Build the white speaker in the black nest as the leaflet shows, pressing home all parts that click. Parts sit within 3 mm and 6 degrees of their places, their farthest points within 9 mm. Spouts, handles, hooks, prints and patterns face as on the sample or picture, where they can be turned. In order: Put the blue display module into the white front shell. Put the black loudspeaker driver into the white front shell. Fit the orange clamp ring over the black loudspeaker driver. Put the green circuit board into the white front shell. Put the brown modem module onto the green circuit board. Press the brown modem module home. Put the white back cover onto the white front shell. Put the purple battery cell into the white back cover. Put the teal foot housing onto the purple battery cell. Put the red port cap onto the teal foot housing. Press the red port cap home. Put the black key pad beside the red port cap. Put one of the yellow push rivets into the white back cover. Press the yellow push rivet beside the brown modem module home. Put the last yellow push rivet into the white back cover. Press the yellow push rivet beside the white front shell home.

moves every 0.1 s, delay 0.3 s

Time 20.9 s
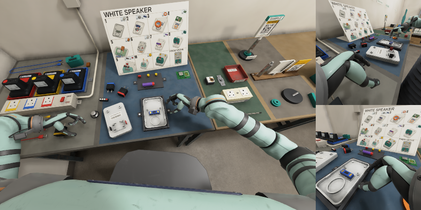C562 R517630314435573482472499596029t512511605i513568605m505537561e608606253 L416629290566569469457500410029t513490605i513433605m506464563e395610213 E504554

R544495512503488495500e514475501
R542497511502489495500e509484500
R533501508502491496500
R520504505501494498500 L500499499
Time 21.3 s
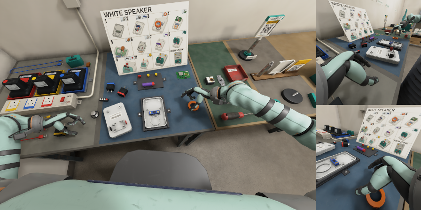C562 R538628319444579473456499590046t512500605i513579605m505537562e621589256 L416629290566569469457500410022t513485604i513436605m506464562e395610213 E504554

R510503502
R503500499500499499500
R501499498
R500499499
